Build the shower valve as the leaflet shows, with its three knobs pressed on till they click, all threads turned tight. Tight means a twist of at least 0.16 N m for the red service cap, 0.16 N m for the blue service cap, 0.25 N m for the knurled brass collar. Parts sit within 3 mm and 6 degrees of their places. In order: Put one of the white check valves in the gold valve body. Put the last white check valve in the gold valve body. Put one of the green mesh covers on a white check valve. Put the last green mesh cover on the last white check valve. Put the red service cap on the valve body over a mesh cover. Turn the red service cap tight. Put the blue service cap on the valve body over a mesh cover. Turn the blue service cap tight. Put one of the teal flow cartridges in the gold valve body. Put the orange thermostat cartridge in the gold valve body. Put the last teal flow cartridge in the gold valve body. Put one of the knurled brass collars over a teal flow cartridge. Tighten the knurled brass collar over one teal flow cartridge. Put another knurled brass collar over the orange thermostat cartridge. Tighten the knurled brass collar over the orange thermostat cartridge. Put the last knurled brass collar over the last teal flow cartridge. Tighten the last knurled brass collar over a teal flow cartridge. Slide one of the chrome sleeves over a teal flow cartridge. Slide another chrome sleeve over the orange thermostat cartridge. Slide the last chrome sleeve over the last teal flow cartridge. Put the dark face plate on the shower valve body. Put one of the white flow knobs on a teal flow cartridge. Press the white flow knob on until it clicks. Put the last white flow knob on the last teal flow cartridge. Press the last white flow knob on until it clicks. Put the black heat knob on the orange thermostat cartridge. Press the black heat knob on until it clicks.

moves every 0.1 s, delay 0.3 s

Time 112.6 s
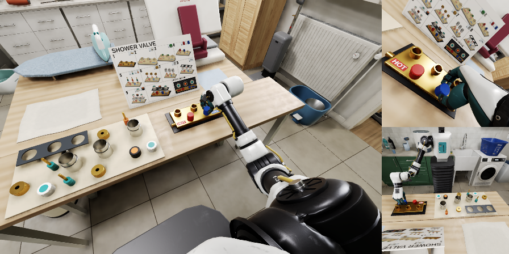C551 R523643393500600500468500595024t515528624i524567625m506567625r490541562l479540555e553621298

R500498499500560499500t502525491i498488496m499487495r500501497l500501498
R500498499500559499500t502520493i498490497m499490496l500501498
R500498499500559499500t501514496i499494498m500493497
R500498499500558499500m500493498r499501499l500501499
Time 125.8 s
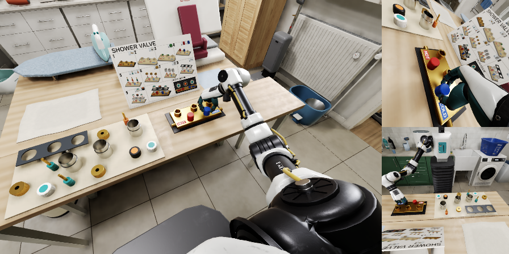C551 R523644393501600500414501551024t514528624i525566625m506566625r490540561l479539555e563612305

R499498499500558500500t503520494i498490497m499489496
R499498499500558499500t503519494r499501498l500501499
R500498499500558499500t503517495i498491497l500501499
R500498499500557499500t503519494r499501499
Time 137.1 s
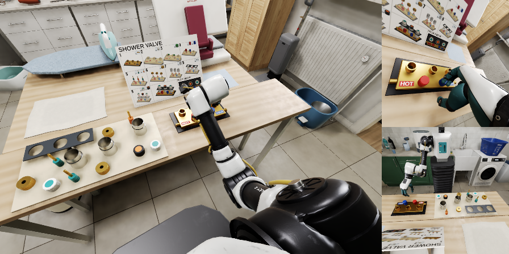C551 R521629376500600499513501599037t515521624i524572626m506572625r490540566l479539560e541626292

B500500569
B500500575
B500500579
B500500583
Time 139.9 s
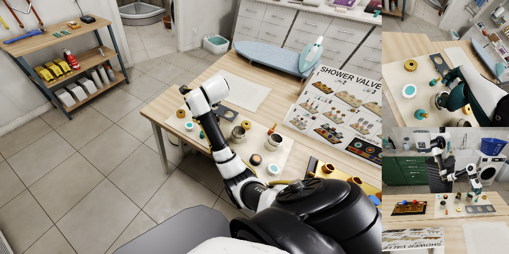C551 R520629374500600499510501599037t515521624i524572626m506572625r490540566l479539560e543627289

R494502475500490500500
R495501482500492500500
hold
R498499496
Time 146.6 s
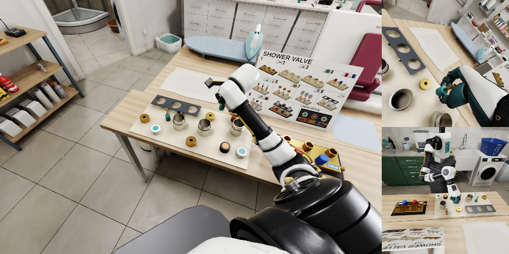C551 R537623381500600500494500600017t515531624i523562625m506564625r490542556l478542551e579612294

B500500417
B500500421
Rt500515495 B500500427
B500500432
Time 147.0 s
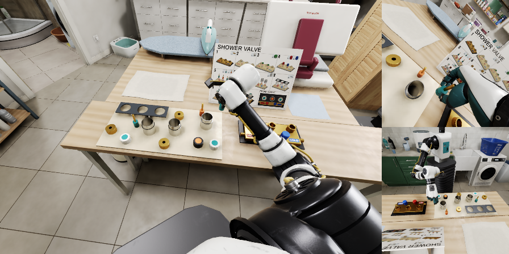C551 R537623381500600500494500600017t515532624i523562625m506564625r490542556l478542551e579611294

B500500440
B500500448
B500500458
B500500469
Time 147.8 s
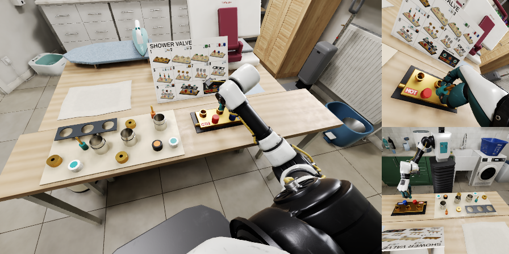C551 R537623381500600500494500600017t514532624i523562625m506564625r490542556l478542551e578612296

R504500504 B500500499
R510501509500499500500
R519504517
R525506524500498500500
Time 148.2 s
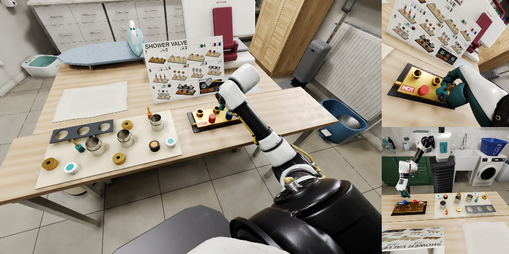C551 R537623381500600500494500600017t514532624i523562625m506564625r490542556l478542551e578611297

R530509531500498500500
R533510535501497500500
R531511533
R528512528501498500500
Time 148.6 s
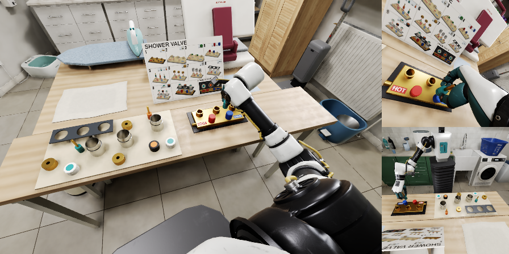C551 R545625389500600499492501600017t514532624i523562625m506564625r490542556l478542551e583605299

R519512519
R510511510
R503507503
hold
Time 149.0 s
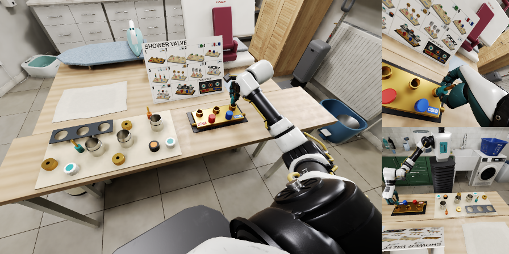C551 R556631401500600499489501599017t514532624i523562625m506564625r490542556l478542551e582603303

hold
hold
hold
hold
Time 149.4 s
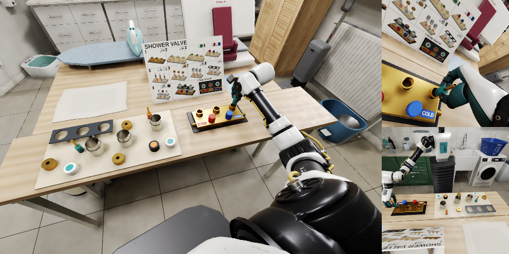C551 R558633403500600500489500599017t514532624i523562625m506564625r490542556l478542551e581603303

R500497498
hold
R500497499
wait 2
Rt502515496i500493498
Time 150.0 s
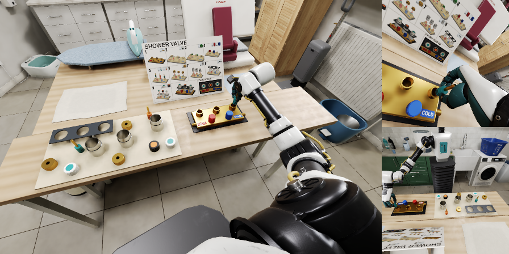C551 R558633403500600500489500599017t514532624i523562625m506564625r490542556l478542551e581603303

R498500498
R495503497
R494506497
R496508498
R499510499
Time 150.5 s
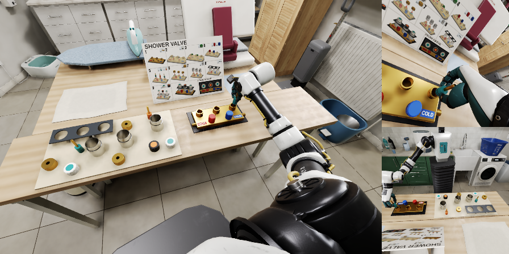C551 R558634403500600500489500599017t515532624i525562625m506564625r490542556l478542551e581604302

R499513499
R500512499
R500510498
R500506498
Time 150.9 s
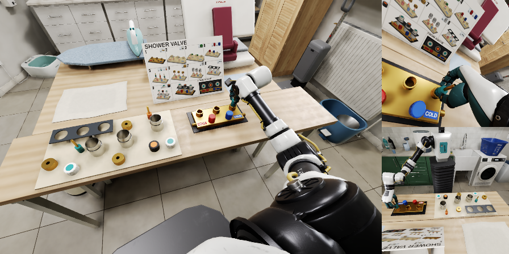C551 R557638403500600500489500599017t515532624i525562625m506564625r490542556l478542551e579606302

hold
R499498499
R499498499
hold
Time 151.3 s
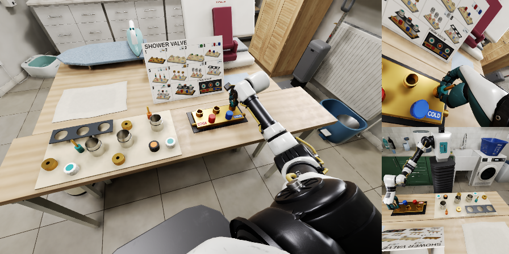C551 R557642403500600500489500599016t515532624i525562625m506564625r490542556l478542551e578607301

Rt502512496i499495498m499494498
Rt501504499i500498500m500498500
R500498499t500499500i500501500m500501500
Rt500497500i500503500m501503500
R500497499t500495500i500505500m500505500
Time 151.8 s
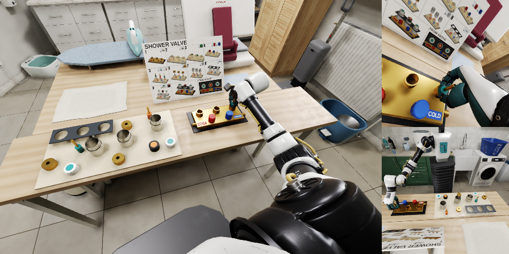C551 R557642403500600500489500599017t515531624i525562625m506564625r490542556l478542551e578607301

R500490499t500492500i499509500m500508500r500500503l500499504
R498481498t500494500i499507500m500506500r500499504l500499503
R492467498500498499500t500495500i499505500m500503500r501497505l501498506
R484459496500495499500t500498500r500498505l500500503
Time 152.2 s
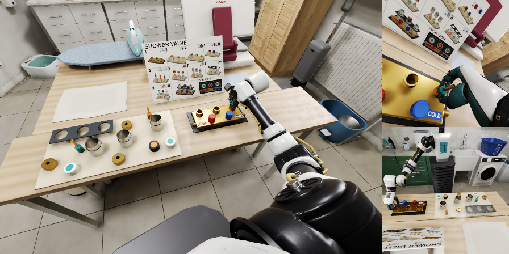C551 R557641403500600500489500599028t515526624i525567625m506570625r490542557l478541551e578607301

R469460495500490500500r500499505l500501503
R454470493500486500500l500500502
R444484492500484500500
R440492491500483500500r500500502
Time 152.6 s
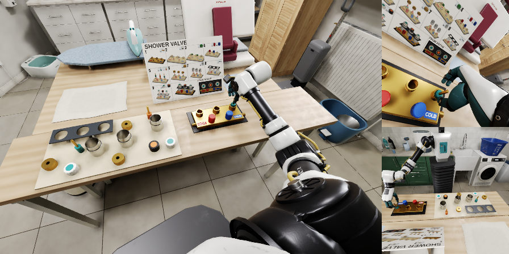C551 R551628402500600500483500599036t515521624i524572625m506573625r490540563l478540557e578604304

R440497491500482500500r500500501l501500501
R439498491500482500500l501500501
R439498491500482500500
R440498490500482500500l500499501
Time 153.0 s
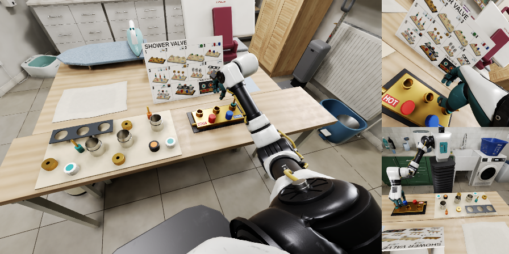C551 R530624399500600500462500592036t515521624i524572625m506573625r490540566l478540558e562610308

R441498491500482500500
R440499491500482500500
R440499491500482501500
R440498490500482501500
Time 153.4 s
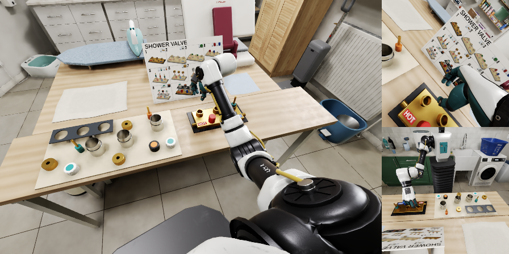C551 R507624396501600500441500580036t515521624i524572625m506573625r490540566l478539559e542613310

R441498490500482500500
R440498491500482500500
R439499491500482500500
R441500491500483500500
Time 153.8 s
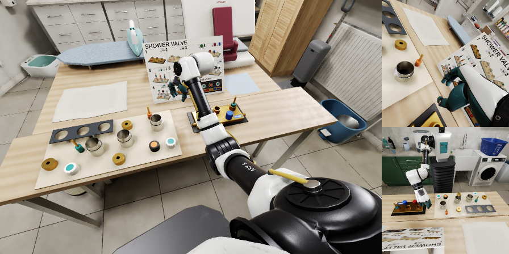C551 R484625392500600500423500564036t515521624i524572625m506573625r490540566l478539560e524610310

R445504491501484500500
R452509492501486500500
R467514494500490501500
R483515496500495501500
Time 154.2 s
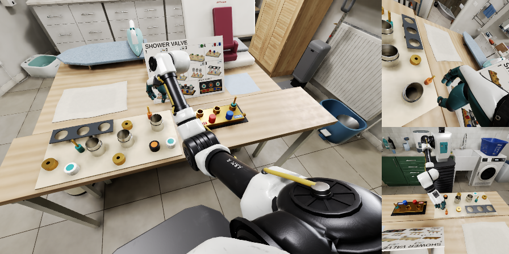C551 R461625389501600500410501544036t515521624i524572625m506573625r490540566l478539560e508603311

R495510498
hold
hold
hold
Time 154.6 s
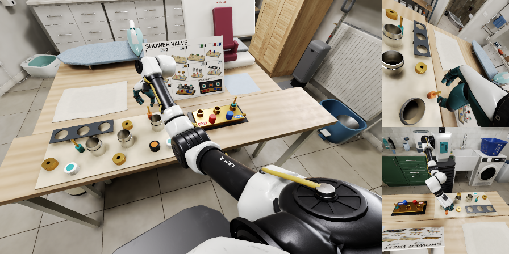C551 R452631388500600500406500535036t515521624i524572625m506573625r490540566l478539560e503601310

hold
R501504499
R503510499
R503521498
R501526499
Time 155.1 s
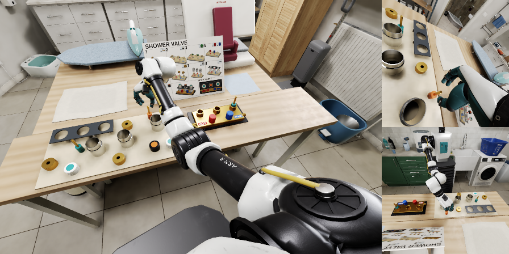C551 R452632388500600500407500536036t515521624i524572625m506573625r490540566l478539560e503601310

R500529498
R500523499
R500517498
R500511498
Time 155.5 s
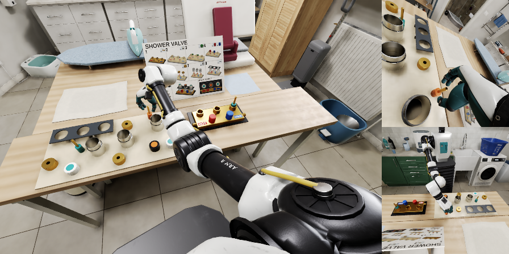C551 R453641388500600500407500536036t515521624i524572625m506573625r490540566l478539560e505603309

R500506498
hold
hold
R499498499t500506500i500494500m500494500
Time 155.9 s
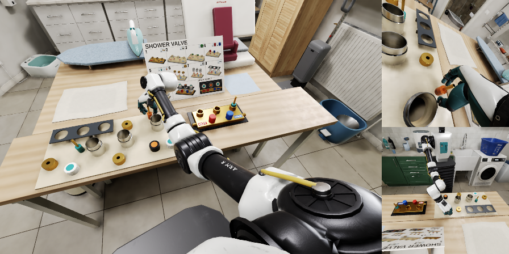C551 R453647388500600500407500536036t515521624i524572625m506573625r490540566l478539560e505604308

Rt500512500i500488500m500488500
Rm500488500
Rt500504499i500498499m500498499
Rt501509497i499498498m500498498r500501498l501501498
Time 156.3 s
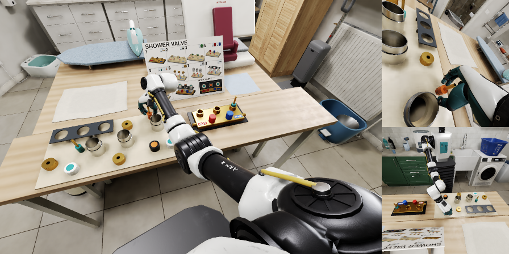C551 R453647388500600500407500536026t515526624i524567626m506567625r490540566l478539560e505604308

Rt502516495i499495498m499495497r500500497
Ri499493498l501501497
Ri499491498m500492497r500500497
Rt501513496m500492497r500500497l500500498
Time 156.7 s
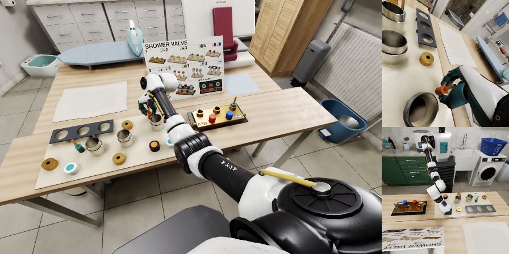C551 R453647388500600500407500536018t515531624i524564625m506564625r490540564l479540558e505604308

Rr500500497l500500498
Rt501514496r500500497l500500498
hold
R500494498r500501497l500501498
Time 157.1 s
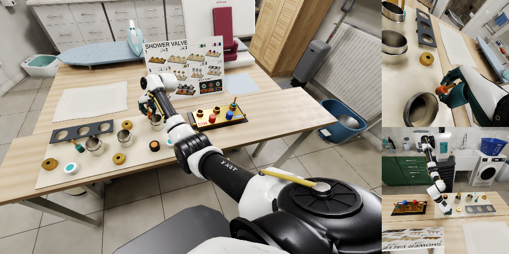C551 R453647388500600500407500536017t515532624i524564625m506563625r490540561l479540555e505604308

R500488498
R500476499
R500462499r500501498l500501498
R503450500500501500500
R509446500500503500500
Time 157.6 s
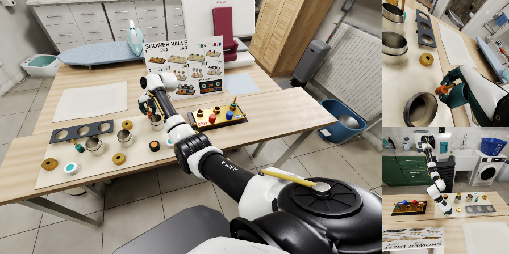C551 R453645388500600500407500536017t515532624i524563625m506563625r490541558l478541553e505604308

R521450501500506499500r499502499
R535460502500511499500
R547474503500514500500
R554486505500517500500
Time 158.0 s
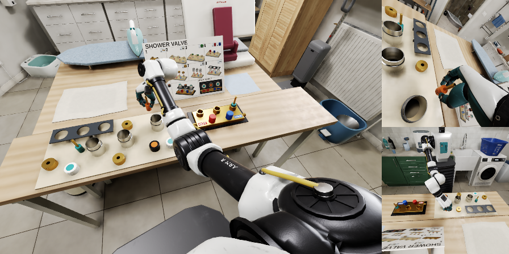C551 R455627388500600500408500538017t515532624i524563625m506563625r490542556l478542551e505602311

R558493505500518500500
R558497505499518500500
R557498504500517500500
R556498505500517500500
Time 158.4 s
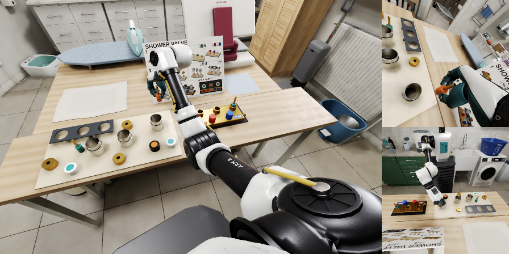C551 R473618390500600500417500555017t515531624i524563625m506563625r489543556l478542551e517607312

R556498505500518500500t500514496m500494498
R557498505500518500500
R557499504500518499500
R557499504500518499500
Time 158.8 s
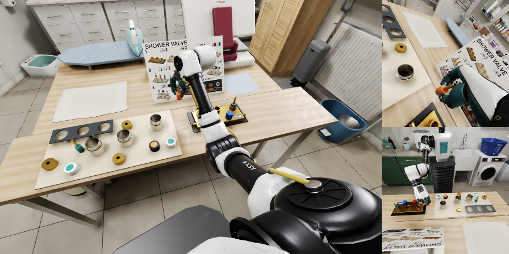C551 R495618393500600500432500573017t515531624i524563625m506563625r489543556l478542551e535611311

R556502505500517500500
R555507505500517500500
R548517504500515500500
R534528502500511499500
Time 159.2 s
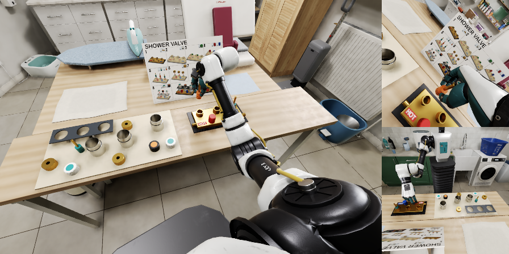C551 R517618395500600500452500587017t514532624i524563625m506563625r489543556l478542551e555611310

R520533500500507499500
R508528500
R502516499
hold
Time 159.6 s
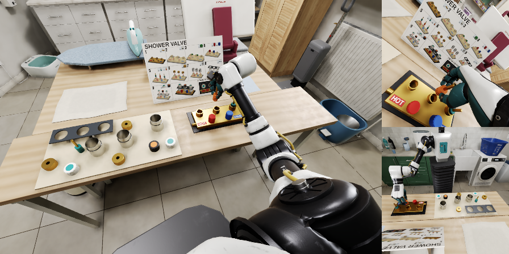C551 R534627397500600500468500595017t514531624i524563625m506563625r489543556l478542551e567611304

hold
R499498499
hold
R499499499
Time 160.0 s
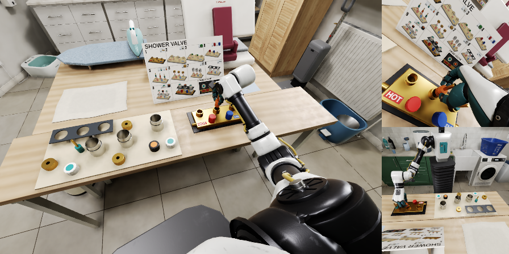C551 R536633397501600500470500595017t514531624i524563625m506563625r489543556l478542551e568612303

R500502498
R500506497
R500508497
R500508498t502515495
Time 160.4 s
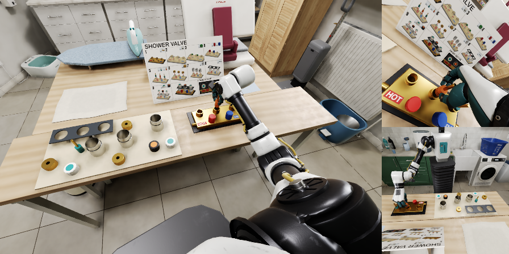C551 R536634397501600500470500595017t514531624i524563625m506563625r489543556l478542551e568612303

R500510499
R500513499
R499512498
R499508498
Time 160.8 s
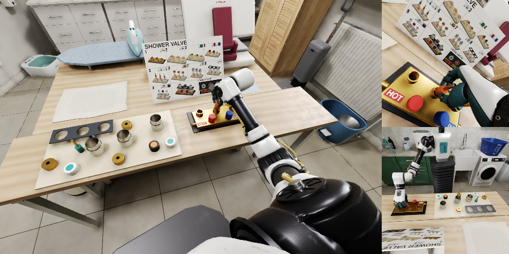C551 R536637397501600500470500595017t514532624i524563625m506563625r489543556l478542551e568613301

R500503498
R500500499
hold
hold
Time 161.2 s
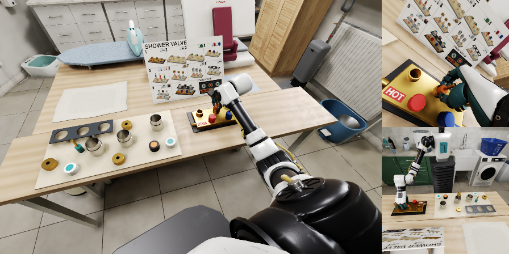C551 R536642397501600500470500595017t515532624i524563625m506563625r489543556l478542551e567615300

R500499499500500501500t501507498i499496499m500496499
R500498499t500501500i500501500m500499500
Rt500498500i500502500m500502500
R499497499t500496500i500504500m500505500
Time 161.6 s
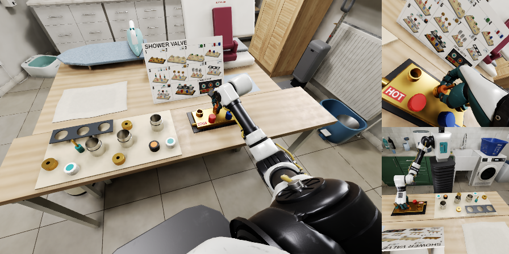C551 R536642397500600500470500595017t515531624i524563625m506563625r489543556l478542551e567615300

R499491499t500493500i500507500m500508500r500499502l500499501
R498481499t500498500i500502500m500502500l500500503
R493467498t500495500i500505500m500504500r500498506l501498504
R485459496r500499504l501499503
